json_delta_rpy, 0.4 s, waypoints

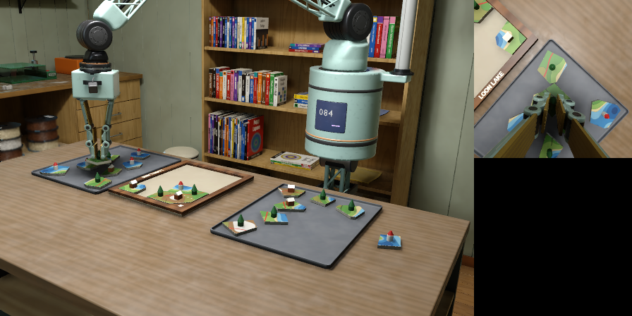R 901 -431 889, 2 -1 -100, 56 -83 2, 14. Camera 1838 663 1298, -81 -51 -29, -54 84 2

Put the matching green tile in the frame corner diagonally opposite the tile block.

{"arm": {"position": {"x": -85.4, "y": 73.1, "z": 6.7}, "rotation": {"roll": 0.7, "pitch": 1.4, "yaw": -36.2}, "grip": 0.00}}
